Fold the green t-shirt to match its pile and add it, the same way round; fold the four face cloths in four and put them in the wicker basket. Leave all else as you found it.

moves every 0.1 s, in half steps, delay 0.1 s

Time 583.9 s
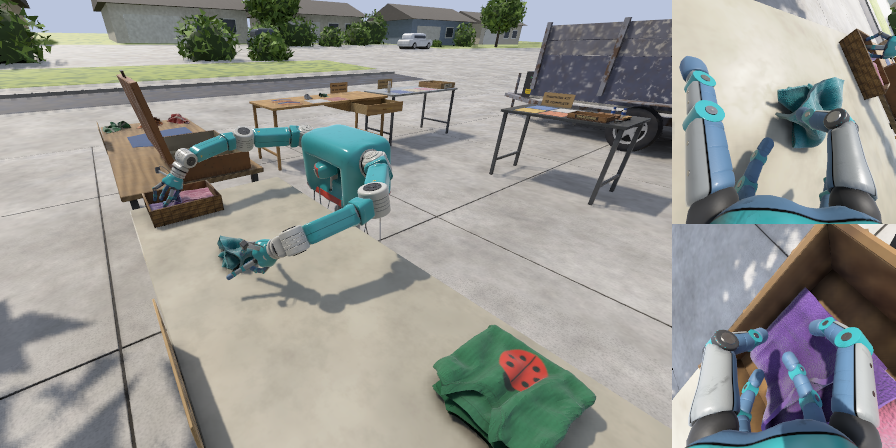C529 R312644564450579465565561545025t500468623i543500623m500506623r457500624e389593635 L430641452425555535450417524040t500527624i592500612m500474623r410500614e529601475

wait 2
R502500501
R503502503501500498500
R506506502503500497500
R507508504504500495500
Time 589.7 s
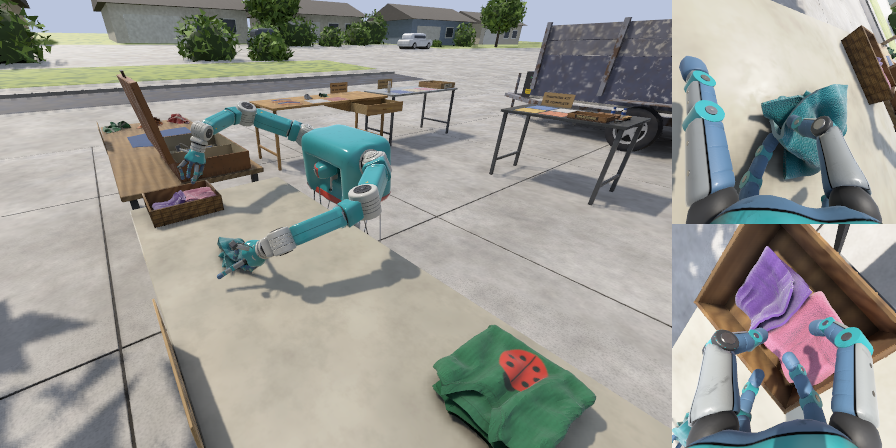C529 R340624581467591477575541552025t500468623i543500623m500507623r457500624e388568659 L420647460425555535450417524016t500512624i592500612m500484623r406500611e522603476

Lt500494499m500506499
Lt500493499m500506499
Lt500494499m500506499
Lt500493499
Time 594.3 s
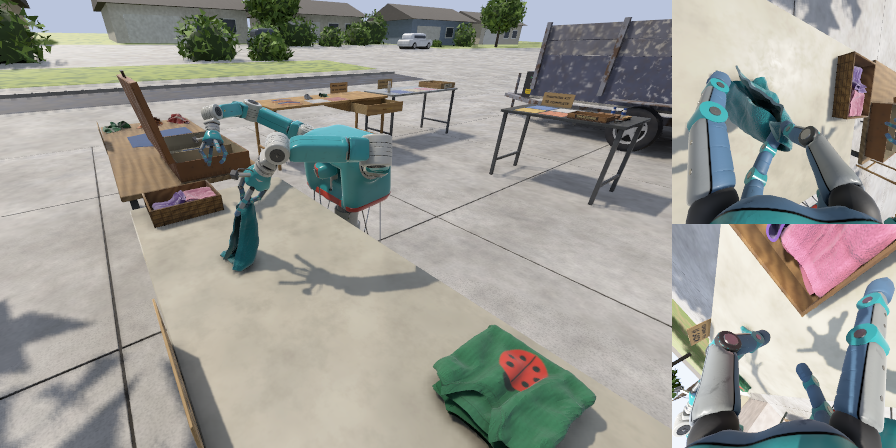C529 R369605584509581442584525549045t500471623i594500610m500529623r404500609e390568681 L428598478443580519418443493000t500503624i576500622m500489625r417500619e530565483

R542488496483494480500 L515430544504484483500
R542492494483494480500 L514432546505484481500
R542494494484494481500 L515432547505484481500
R544496495484494481500 L517432548505484481500e484456534
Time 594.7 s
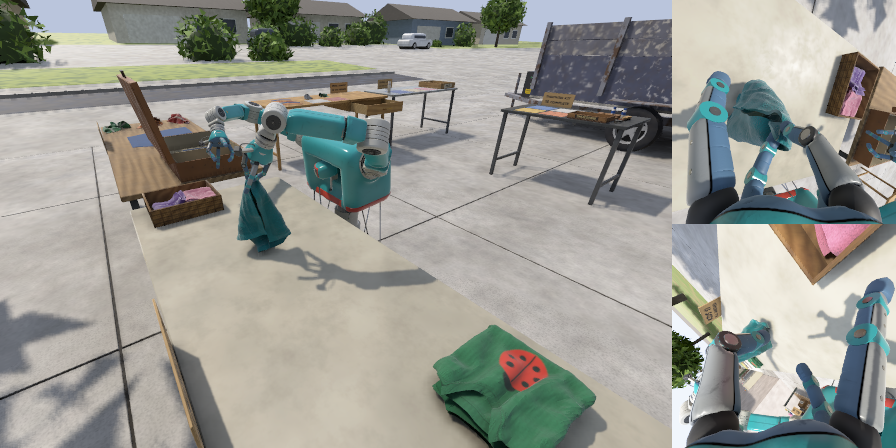C529 R378603582523571433585519549045t500471623i594500610m500529623r404500609e390571686 L432583488452587515413455481000t500503624i576500622m500489625r417500619e527556488

R544496495484496481500 L518434550505484481500e485456537
R542498494484496481500 L519436552504484483500
R542500491481494482500 L519440552504484483500
R543500489481494482500 L519442552505484481500
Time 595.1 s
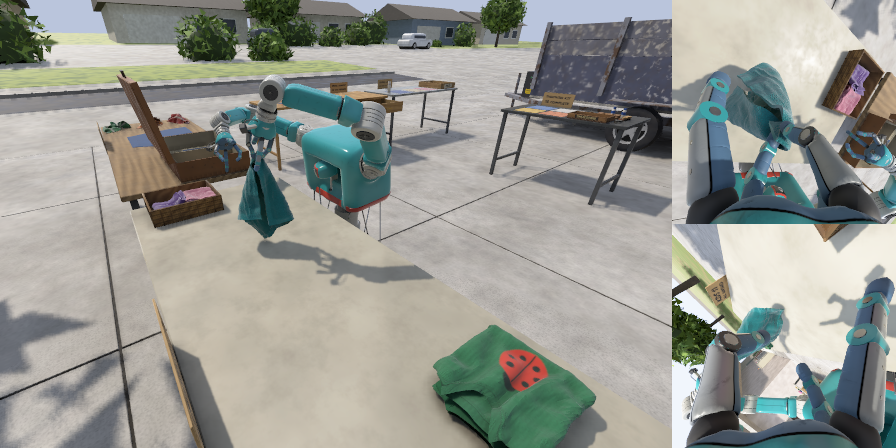C529 R388603581535558427585513550045t500471623i594500610m500529623r404500609e389575689 L436570499463592513410468469000t500503624i576500622m500489625r417500619e524546496

R542498491484494481500 L519444555505484481500
R542498488484494481500 L522448558504486483500
R543500486484496481500 L522452558504486483500
R543500486484496481500 L520454556503486484500
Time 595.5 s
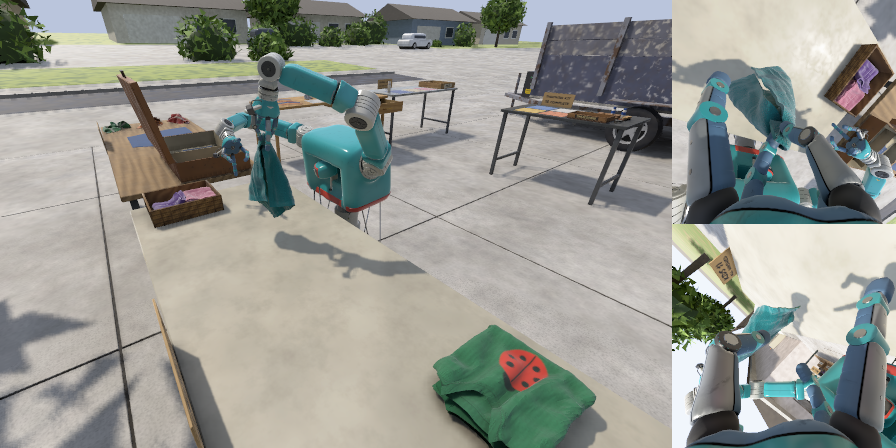C529 R397602578545543422585508553045t500471623i594500610m500529623r404500609e388580690 L441559511474596512411482457000t500502624i576500622m500489625r417500619e520539504

R539498488486494483500 L520460556504488485500
R536498488486494486500 L520464554503488487500
R532500487488496487500 L520470548503490490500
R527500489489498488500 L516476543503492490500
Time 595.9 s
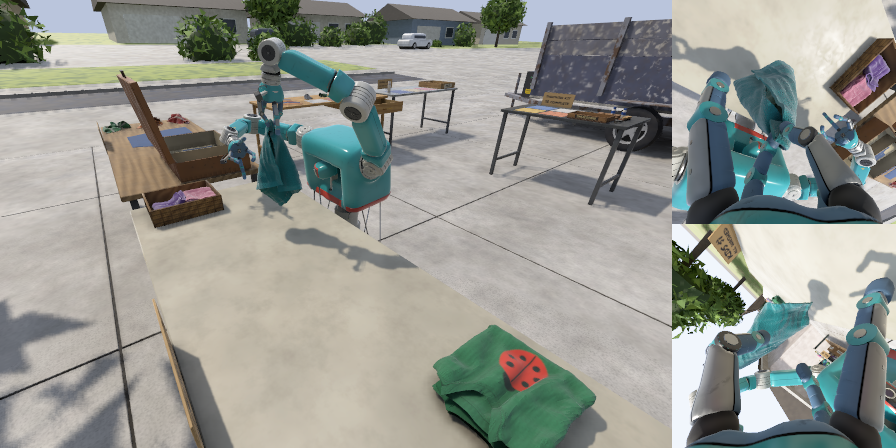C529 R405602574552528420583503555045t500471623i594500610m500529623r404500609e387587689 L445551522483598513415492449000t500502624i576500622m500489625r417500619e517534511

R522498492491498489500e497518495 L513478537502492491500
R518498494494498492500 L511484530501494493500
R515498494495498493500 L511486525502496494500e500490516
R511496496495498496500 L508490515e501492511
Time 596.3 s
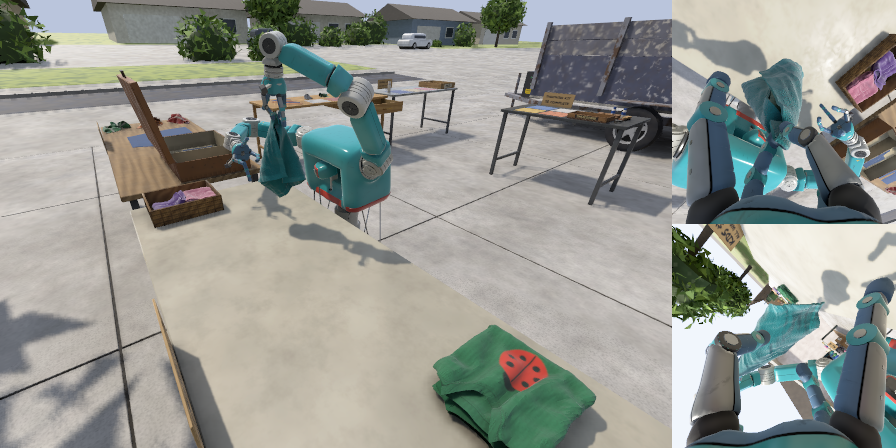C529 R410603573555520419583500556045t500471623i594500610m500529623r404500609e386591688 L448547530489598513417498444000t500502624i576500622m500489625r417500619e516532516

R507498498 L505494509501498498500
hold
hold
L502496501
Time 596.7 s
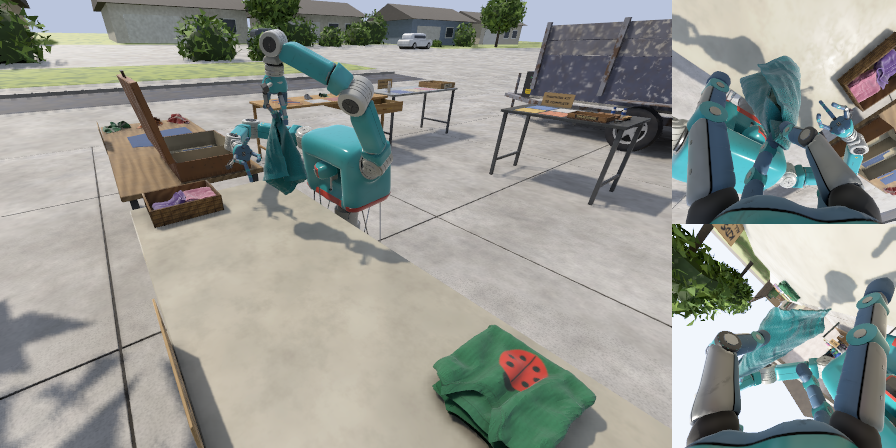C529 R411603572556518419582500557045t500471623i594500610m500529623r404500609e385593687 L448547531490598514418500443000t500502624i576500622m500489625r417500619e516531518

hold
hold
hold
hold
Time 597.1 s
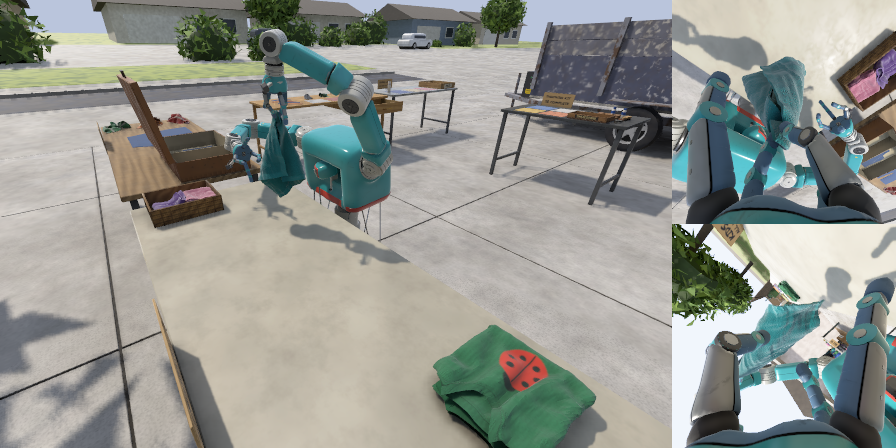C529 R411603572556518419582500557045t500471623i594500610m500529623r404500609e385593687 L448547531490598514418500443000t500502624i576500622m500489625r417500619e516531518

hold
hold
hold
hold
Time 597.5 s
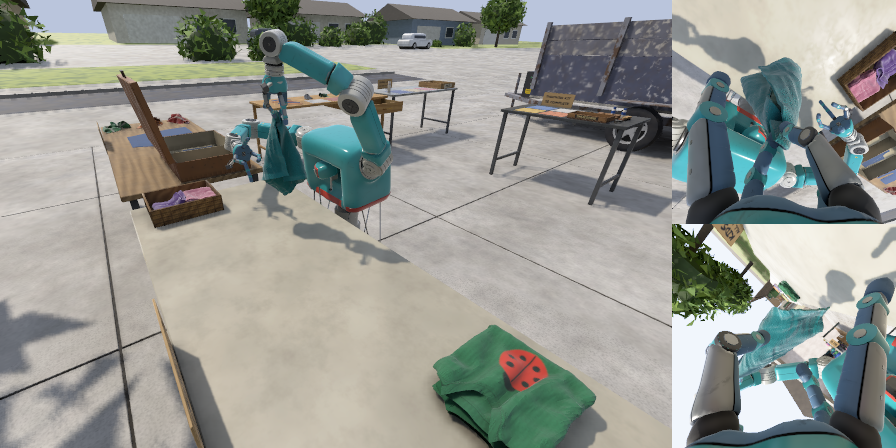C529 R411603572556518419582500557045t500471623i594500610m500529623r404500609e385592687 L448547531490598514418500443000t500502624i576500622m500489625r417500619e516531518

hold
hold
hold
hold
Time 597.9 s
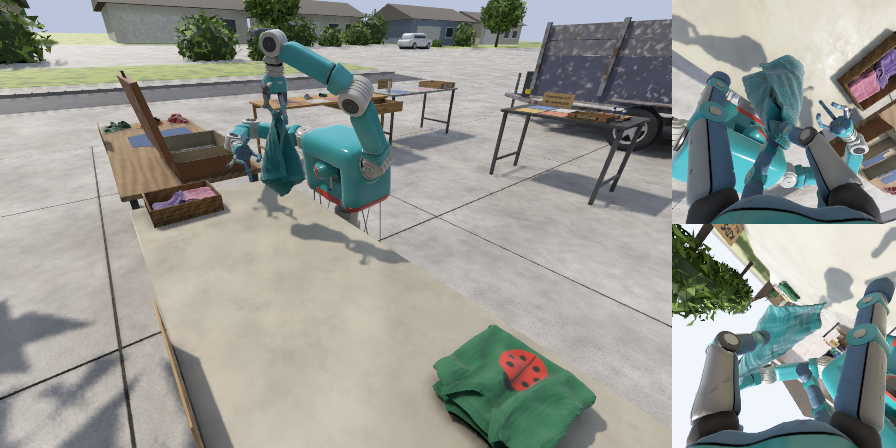C529 R411603572556518419582500557045t500471623i594500610m500529623r404500609e385592687 L448547531490598514418500443000t500502624i576500622m500489625r417500619e516531518

hold
hold
hold
hold
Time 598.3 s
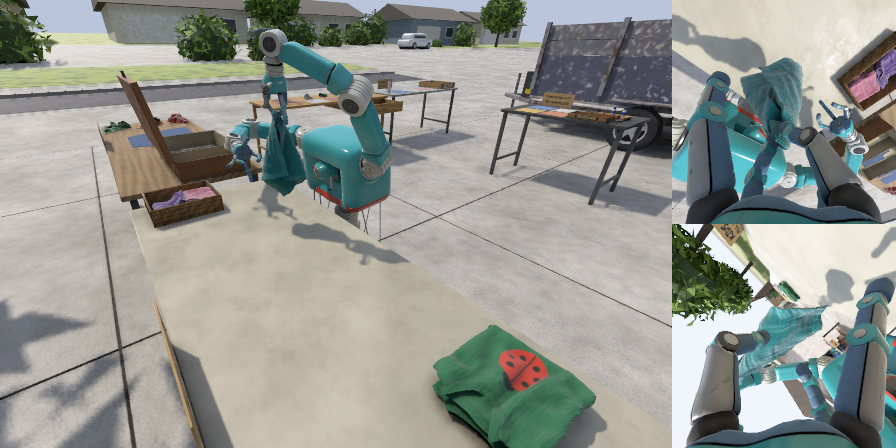C529 R411603572556518419582500557045t500471623i594500610m500529623r404500609e385592687 L448547531490598514418500443000t500502624i576500622m500489625r417500619e516531518

hold
hold
hold
hold
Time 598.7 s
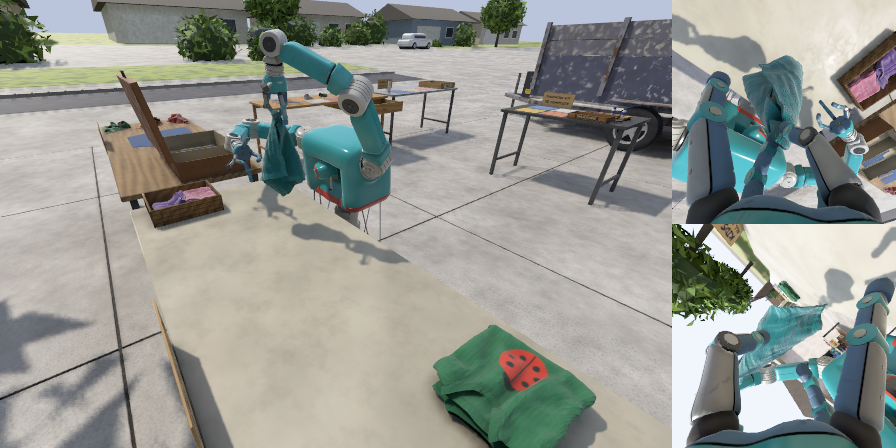C529 R411603572556518419582500557045t500471623i594500610m500529623r404500609e385592687 L448547531490598514418500443000t500502624i576500622m500489625r417500619e516531518

hold
hold
hold
hold
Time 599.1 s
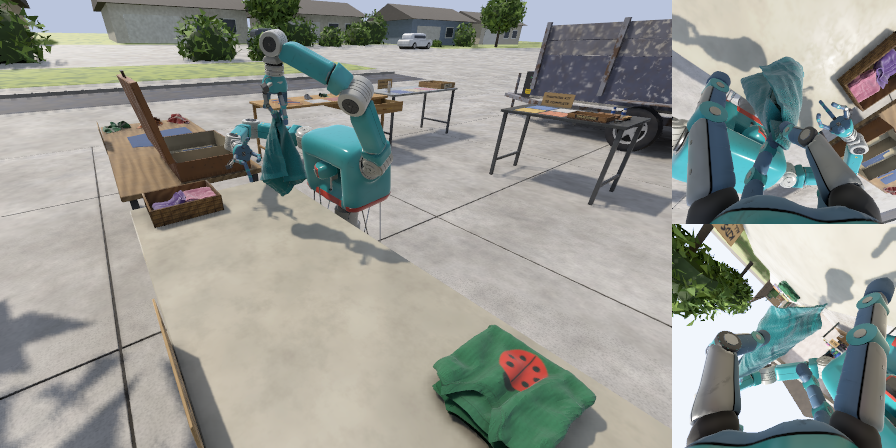C529 R411603572556518419582500557045t500471623i594500610m500529623r404500609e385592687 L448547531490598514418500443000t500502624i576500622m500489625r417500619e516531518

hold
hold
hold
hold
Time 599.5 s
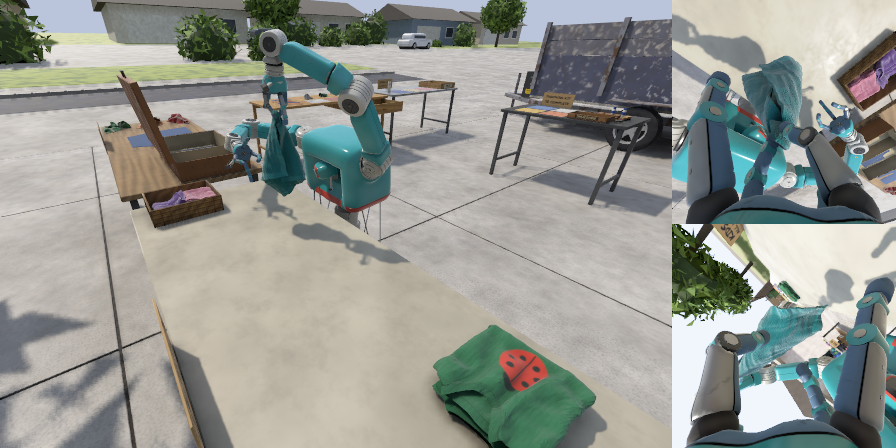C529 R411603572556518419582500557045t500471623i594500610m500529623r404500609e385592687 L448547531490598514418500443000t500502624i576500622m500489625r417500619e516531518

hold
hold
hold
hold
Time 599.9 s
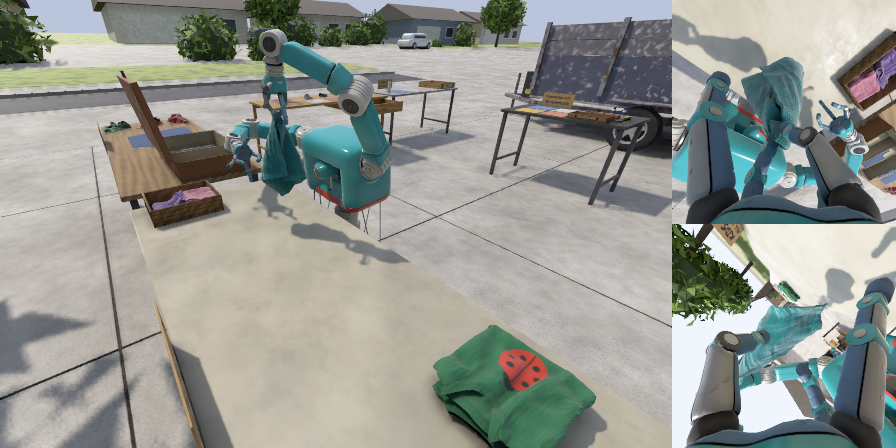C529 R411603572556518419582500557045t500471623i594500610m500529623r404500609e385592687 L448547531490598514418500443000t500502624i576500622m500489625r417500619e516531518

hold
hold
hold
hold
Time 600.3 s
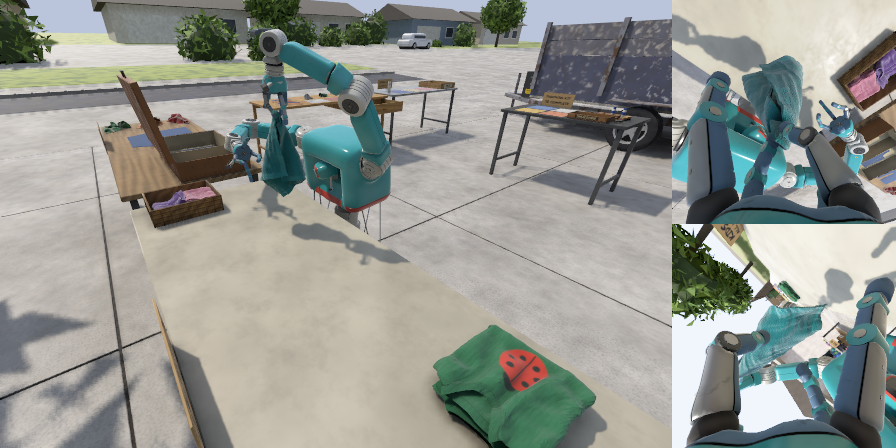C529 R411603572556518419582500557045t500471623i594500610m500529623r404500609e385592687 L448547531490598514418500443000t500502624i576500622m500489625r417500619e516531518

hold
hold
hold
hold
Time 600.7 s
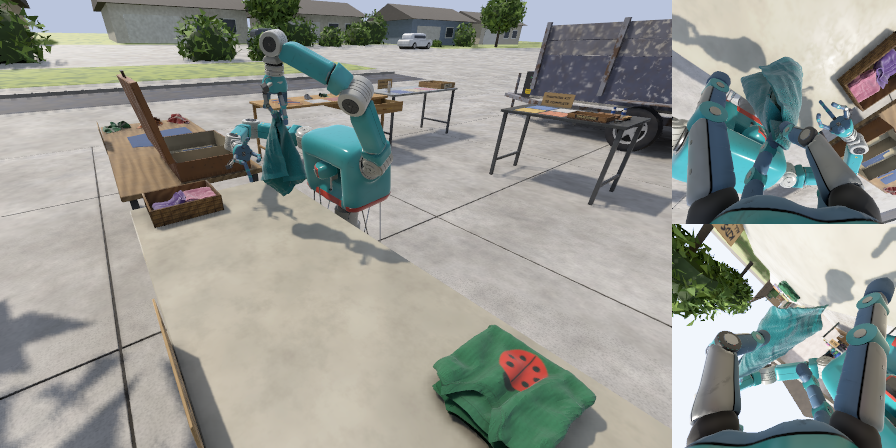C529 R411603572556518419582500557045t500471623i594500610m500529623r404500609e385592687 L448547531490598514418500443000t500502624i576500622m500489625r417500619e516531518

hold
hold
hold
hold
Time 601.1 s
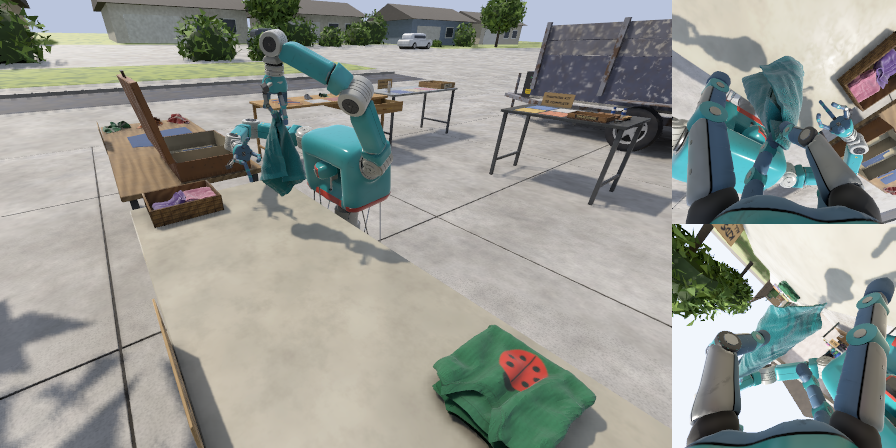C529 R411603572556518419582500557045t500471623i594500610m500529623r404500609e385592687 L448547531490598514418500443000t500502624i576500622m500489625r417500619e516531518

hold
hold
hold
hold
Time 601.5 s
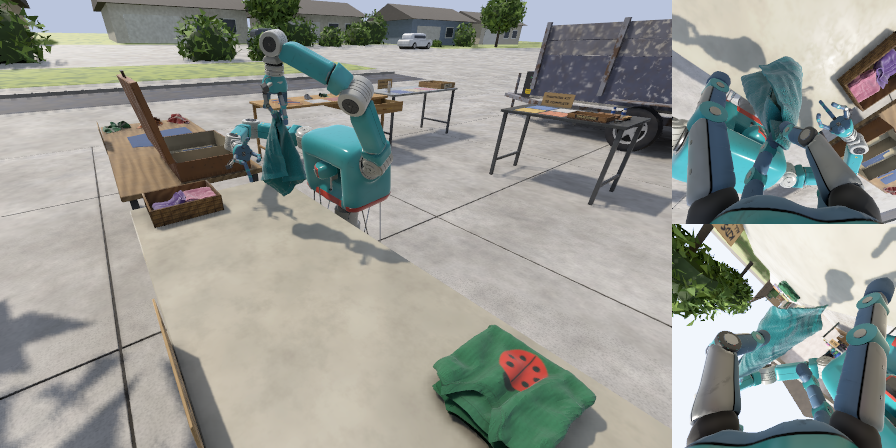C529 R411603572556518419582500557045t500471623i594500610m500529623r404500609e385592687 L448547531490598514418500443000t500502624i576500622m500489625r417500619e516531518

L502496501500504500500
L502496501499508502500
L502498501497514503500
L502498501497522503500
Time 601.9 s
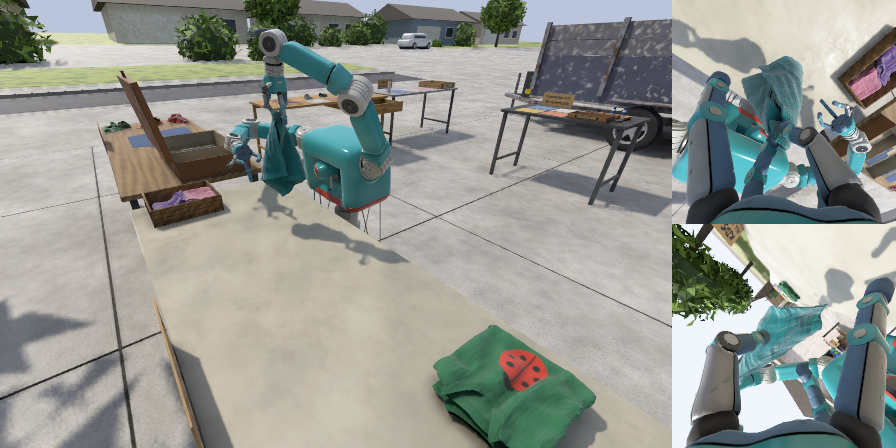C529 R411603572556518419582500557045t500471623i594500610m500529623r404500609e385592687 L448547531490598514415499447000t500502624i576500622m500489625r417500619e515531518

L503498500496532505500
L502498501496540505500
L503496503496548507500
L502496501495556509500
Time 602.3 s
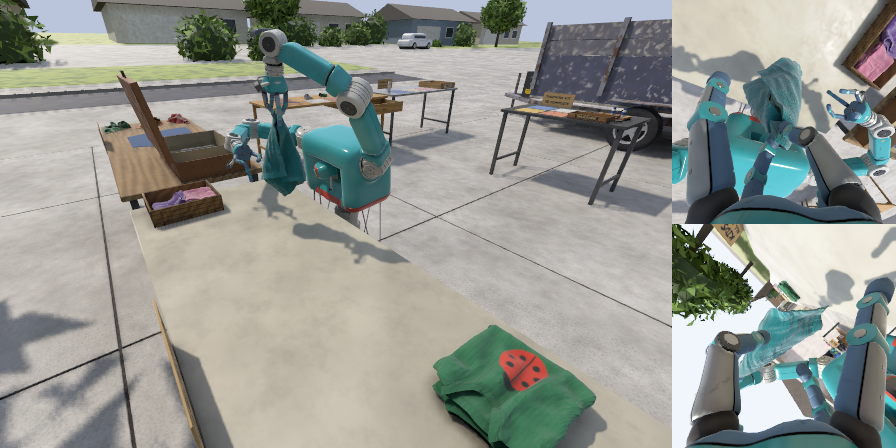C529 R411603572556518419582500557045t500471623i594500610m500529623r404500609e385592687 L448547531490599514404495471000t500502624i576500622m500489625r417500619e515532516

L503498500494566510500
L502498501494572510500
L502496501491576511500e495506493
L502496501491580511500
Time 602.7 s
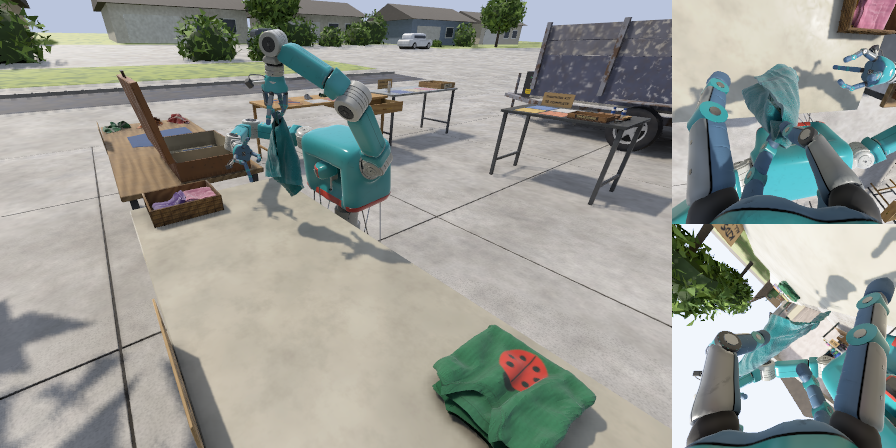C529 R411603572556518419582500557045t500471623i594500610m500529623r404500609e385592687 L448547531490598515403487522000t500502624i576500622m500489625r417500619e513534514

L503498503493582512500
L502498501493580512500
L503496500493580512500e500502500
L502496501493580512500
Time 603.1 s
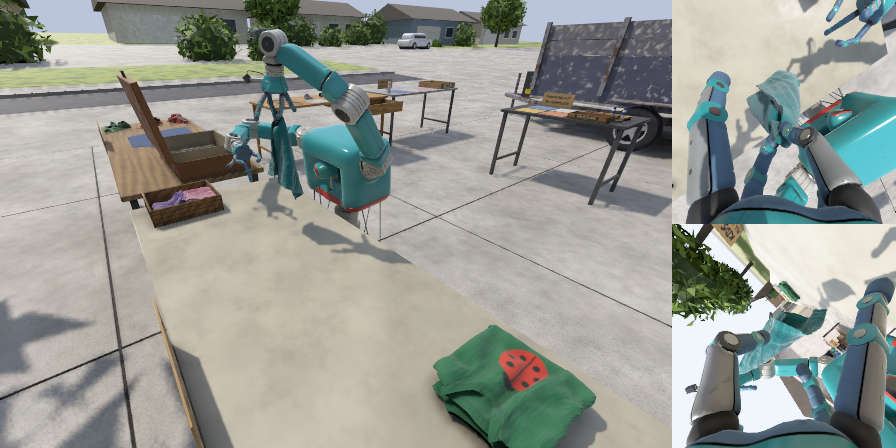C529 R411603572556518419582500557045t500471623i594500610m500529623r404500609e385592687 L448547531490599514435483574000t500502624i576500622m500489625r417500619e511536512

L503496503491582514500e501500498
L500498500493582512500e503498500
L502496501493582512500
L502498501493580512500e502500501
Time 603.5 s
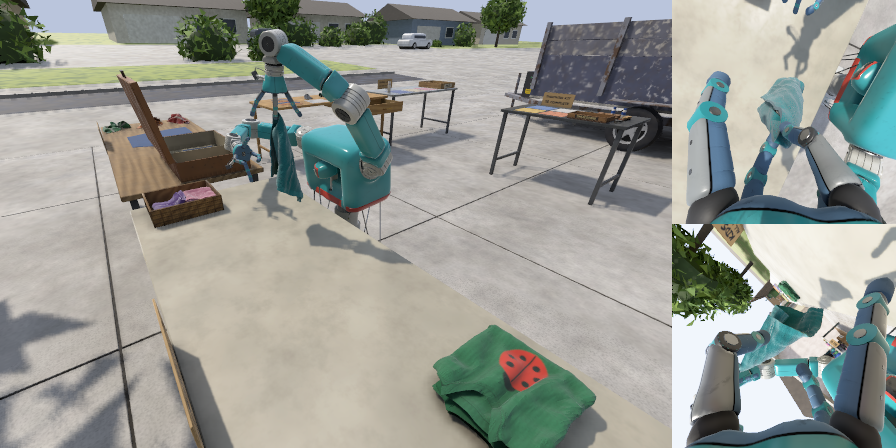C529 R411602572556518419582500557045t500471623i594500610m500529623r404500609e385592687 L448546531490598515491485598000t500502624i576500622m500489625r417500619e512536512

L502498501491580511500
L503496503491580514500e502498501
L502498501493580512500
L503496500493576512500e498500499
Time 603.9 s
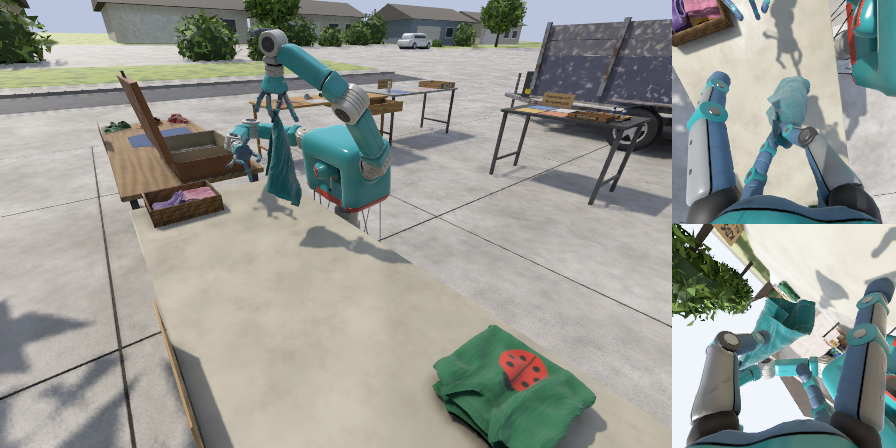C529 R411603572556518419582500557045t500471623i594500610m500529623r404500609e385593687 L448547531490598514550493586000t500502624i576500622m500489625r417500619e511536512

L500498500492570509500e503494503
L503496503494562508500
L503496503494552508500
L500498500496544507500
